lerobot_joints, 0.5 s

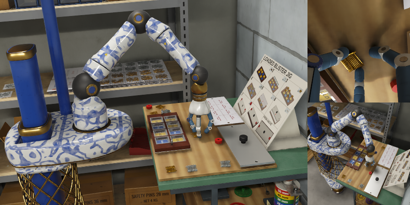R joints -27 45 -44 107 42 46 11, 509 -46 28, -1 0 -100, 64 -77 0, 40, tips 0 -27 148, 24 14 147, -24 15 147. Torso joints 543. Base. Camera 195 -1430 766, 8 92 -39, 99 -12 -6
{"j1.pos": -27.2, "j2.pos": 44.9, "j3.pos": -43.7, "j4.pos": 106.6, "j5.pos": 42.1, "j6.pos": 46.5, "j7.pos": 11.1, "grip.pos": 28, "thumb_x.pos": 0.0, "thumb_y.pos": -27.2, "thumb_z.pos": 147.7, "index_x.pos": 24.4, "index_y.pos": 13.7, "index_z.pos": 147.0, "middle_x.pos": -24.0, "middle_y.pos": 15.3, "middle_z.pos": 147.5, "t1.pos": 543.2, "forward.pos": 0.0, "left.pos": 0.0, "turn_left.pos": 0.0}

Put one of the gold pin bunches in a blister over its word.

{"j1.pos": -27.2, "j2.pos": 45.0, "j3.pos": -43.7, "j4.pos": 106.5, "j5.pos": 42.0, "j6.pos": 46.7, "j7.pos": 11.1, "grip.pos": 26, "thumb_x.pos": 0.0, "thumb_y.pos": -26.1, "thumb_z.pos": 145.7, "index_x.pos": 24.4, "index_y.pos": 14.7, "index_z.pos": 146.0, "middle_x.pos": -22.0, "middle_y.pos": 12.4, "middle_z.pos": 145.5, "t1.pos": 542.8, "forward.pos": -0.1, "left.pos": 0.0, "turn_left.pos": 0.0}
